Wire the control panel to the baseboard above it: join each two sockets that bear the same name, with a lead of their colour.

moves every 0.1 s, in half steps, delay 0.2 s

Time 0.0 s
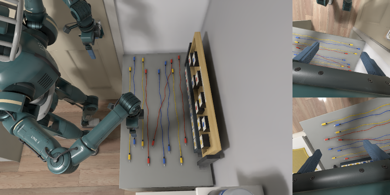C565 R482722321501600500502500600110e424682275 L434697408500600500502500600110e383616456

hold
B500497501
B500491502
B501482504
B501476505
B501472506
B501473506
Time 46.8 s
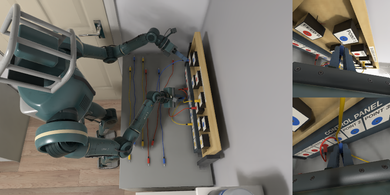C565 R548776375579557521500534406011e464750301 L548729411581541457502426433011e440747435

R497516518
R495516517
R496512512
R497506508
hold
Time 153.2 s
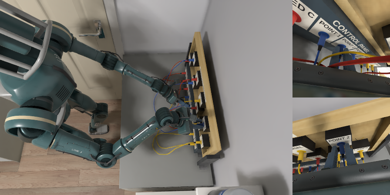C565 R557729320580561503504500400020e451725287 L554779366580549466501441419011e443738418

R494500500
R490500500
R482502500500502500500
R476504500
R480504500500502498500
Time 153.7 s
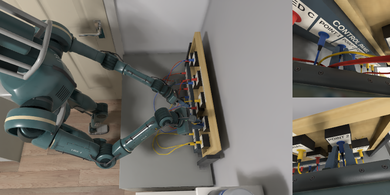C565 R556729319579561503504500400018e451726286 L554779366580549466501441419011e443738418

R488502500500502498500
hold
hold
R498500500500500500482
hold
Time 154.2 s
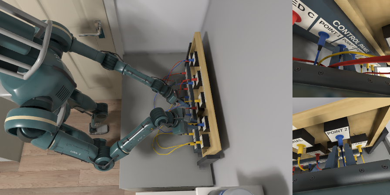C565 R552730319580560502502500400018e449729284 L554779366580549466501441419011e443738418

hold
hold
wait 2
R500498500
R506498500
R512496500
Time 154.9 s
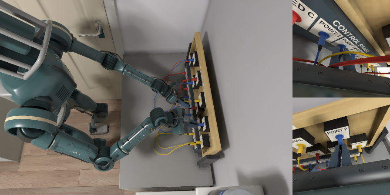C565 R552730319580560502502500400006e449729284 L554779366580549466501441419011e443738418

R518496500
R522496500
R526496498
R530494499
hold
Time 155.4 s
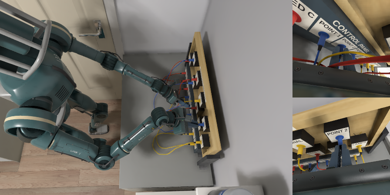C565 R552730319579562501502500400006e450727285 L554779366580549466501441419011e443738417

R530494499
hold
R530496499
R522498498
R514498498
R508498500
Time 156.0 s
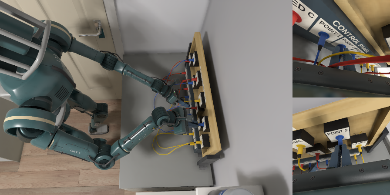C565 R552730319578563502502500400006e450727285 L554779366581549466502441419011e444738417

R502500500
R502500500
hold
hold
R502500500500500500519 L498500502500500500514
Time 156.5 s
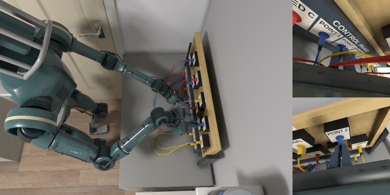C565 R552730319580560502502500400006e449728284 L554779366580549466501441419011e443738418

hold
hold
hold
hold
hold
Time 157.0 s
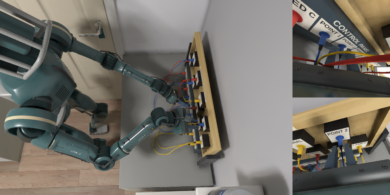C565 R552730319580560502502500400024e449728284 L554778366580548466501441419025e443739418

R490496500e496508502 L492498502
R474490500 L476494504
R450488499 L452490507
R426486497 L428488507
R406492498500500500515 L410488504502500500515
